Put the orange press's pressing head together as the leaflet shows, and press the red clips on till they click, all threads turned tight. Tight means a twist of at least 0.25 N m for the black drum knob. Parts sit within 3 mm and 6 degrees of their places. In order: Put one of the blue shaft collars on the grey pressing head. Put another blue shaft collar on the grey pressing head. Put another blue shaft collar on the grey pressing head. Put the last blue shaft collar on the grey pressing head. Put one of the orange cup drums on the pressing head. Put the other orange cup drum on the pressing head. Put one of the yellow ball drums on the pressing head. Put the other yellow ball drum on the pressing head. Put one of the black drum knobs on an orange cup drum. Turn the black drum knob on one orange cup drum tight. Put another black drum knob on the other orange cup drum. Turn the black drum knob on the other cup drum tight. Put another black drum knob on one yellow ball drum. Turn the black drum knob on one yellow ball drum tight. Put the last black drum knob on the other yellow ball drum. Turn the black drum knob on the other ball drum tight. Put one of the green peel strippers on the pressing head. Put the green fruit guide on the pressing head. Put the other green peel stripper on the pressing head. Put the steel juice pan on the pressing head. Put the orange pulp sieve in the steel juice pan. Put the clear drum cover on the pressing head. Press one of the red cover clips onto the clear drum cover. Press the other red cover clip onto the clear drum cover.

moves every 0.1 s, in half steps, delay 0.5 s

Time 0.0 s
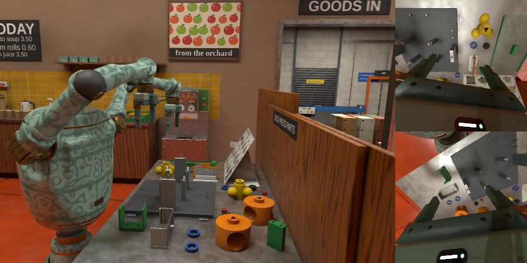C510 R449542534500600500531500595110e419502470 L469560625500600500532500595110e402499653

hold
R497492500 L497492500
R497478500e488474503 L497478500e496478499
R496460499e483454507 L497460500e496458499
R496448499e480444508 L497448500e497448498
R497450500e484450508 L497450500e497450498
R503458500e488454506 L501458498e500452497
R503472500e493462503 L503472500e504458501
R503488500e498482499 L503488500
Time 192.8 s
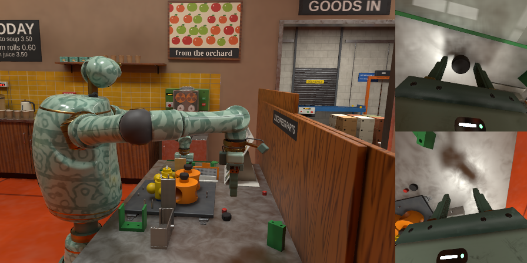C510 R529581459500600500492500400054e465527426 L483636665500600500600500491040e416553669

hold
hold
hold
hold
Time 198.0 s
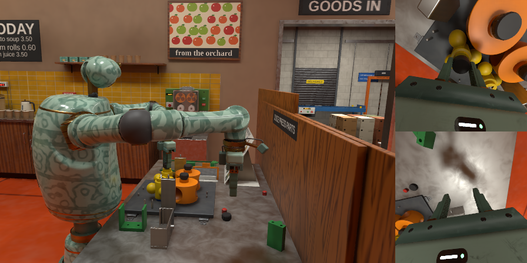C510 R529581459500600500492500400054e465527426 L465601590500600500528500404038e438534656

L501504498499616502500
L501504498499616502500e503476492
L501504498499616502500
L501504498499614502500
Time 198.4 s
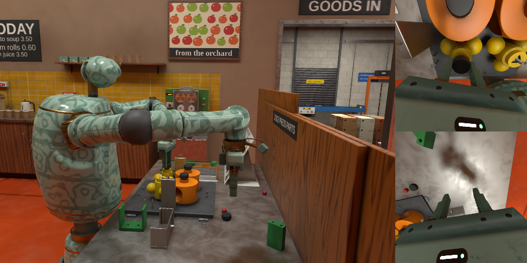C510 R529581459500600500492500400054e465527426 L464601590500600500448500415038e438530656

L500504500500616503500
L500504500500616503500
L500504500500616503500
L500504500500616503500
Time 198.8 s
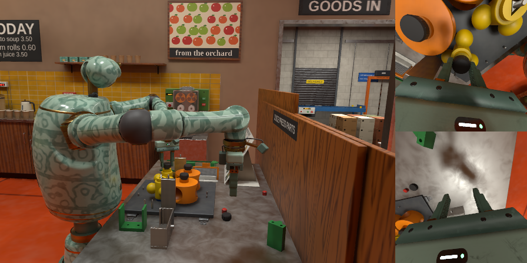C510 R529581459500600500492500400054e465527426 L465602590501600500402501481038e439525654

L500504500500616503500
L502504501503614502500
L502504501503616502500
L502504501503616502500e507476483
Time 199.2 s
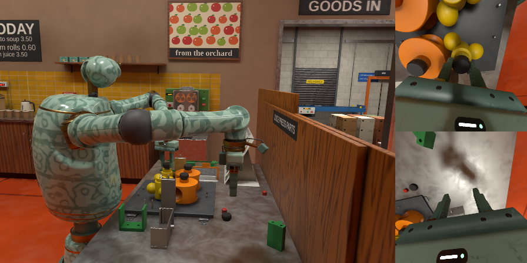C510 R529581459500600500492500400054e465527426 L465602590501600500420501560038e438522653

L502504501502608501500
L502504501503570500500
L502504501503528500500
hold
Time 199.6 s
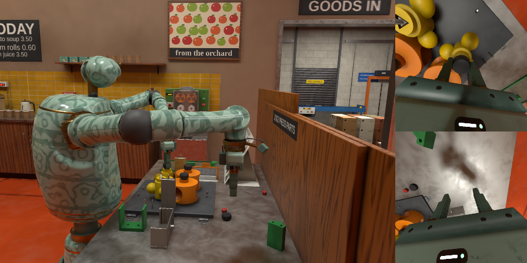C510 R529581459500600500492500400054e465527426 L465602590501600499490501599038e439518652

hold
L502504501503454500515
L502504501503408500500
L502504501503388500500
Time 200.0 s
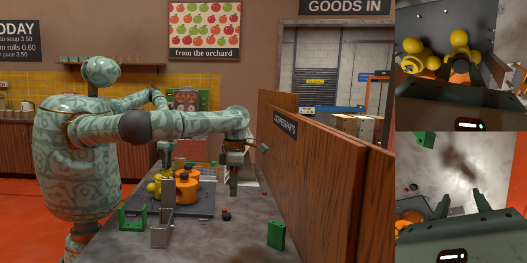C510 R529581459500600500492500400054e465527426 L464602590500600499549501587038e439515650

L499500502501388498500
L497498500501386498500
L497498500501386498500
L500500500501386498500
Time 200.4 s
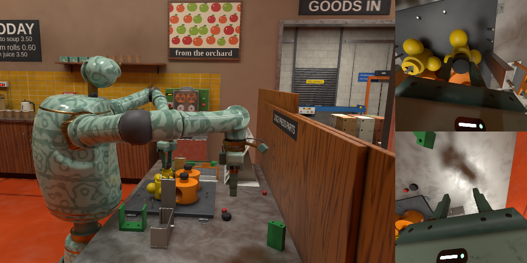C510 R529581459500600500492500400054e465527426 L465602590500600500530501595053e439517651

L500500500500386500500e499512504
L498500499498386499500
L498498499500388497500
L497500500501388498500
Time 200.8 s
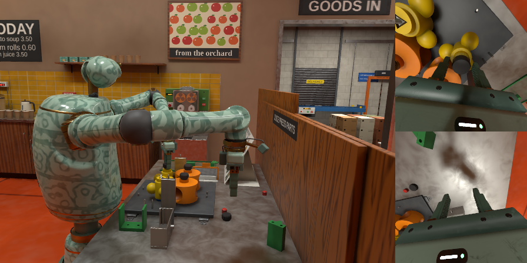C510 R529581459500600500492500400054e465527426 L465602590500600500451500587053e439521652

L500500500500386500500
L500500500500386500500
L500500500501388498500
L497500500501388498500
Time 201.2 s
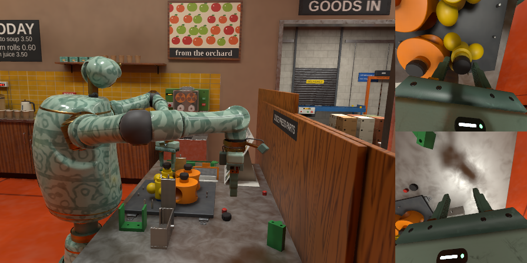C510 R529581459500600500492500400054e465527426 L465602590500600500403500523053e439524654

L498500499501388498500
L498500499500386500500
L498500499500386500500
L497500500501386498500
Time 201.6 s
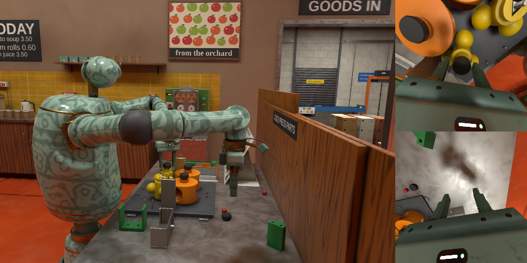C510 R529581459500600500492500400054e465527426 L465602590500600500417500444053e439529655

L497500500501388498500e498518503
L500500500501388498500
L500500500500388500500
L498500499500386500500
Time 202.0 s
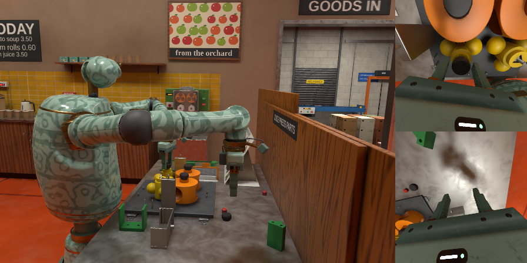C510 R529581459500600500492500400054e465527426 L465602590500600500485500401053e438534656

L498500499501388498500
L498500499503388500500
L498500499500388500500
L500500500500388500500e497522500
